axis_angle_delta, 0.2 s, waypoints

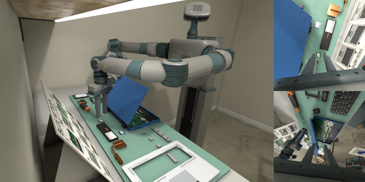R 500 -129 212, 13 71 -69, -98 0 -19, 38. L 685 3 66, 0 0 -100, 91 41 0, 36. Base. Camera 955 699 462, -54 -77 -34, -83 55 6

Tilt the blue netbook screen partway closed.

right position: 0.0 0.1 0.1; rotation: 0.02 0.96 -0.27 0.7
left position: -0.1 -1.6 -0.7; rotation: -0.75 -0.66 -0.03 0.5
base: 0.0 0.0 0.0
